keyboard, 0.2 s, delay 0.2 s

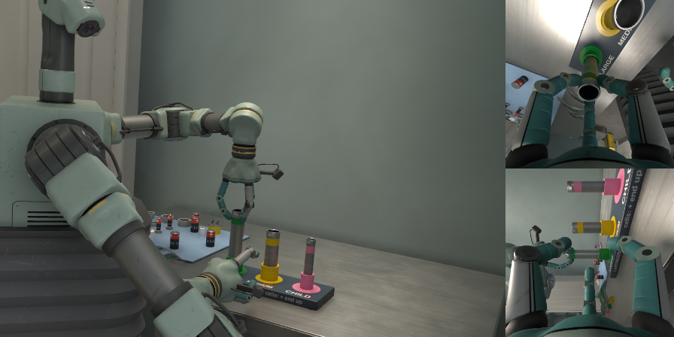R 17 424 1263, 45 0 89, -45 87 22, 61, tips 0 -39 146, 33 19 146, -33 19 146. L -7 351 1449, 0 100 3, 48 3 -88, 27, tips 0 20 146, 19 -11 146, -19 -11 146. Base. Camera 520, 1 16 99, 100 -8 0

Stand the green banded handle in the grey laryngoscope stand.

L> f11 x15
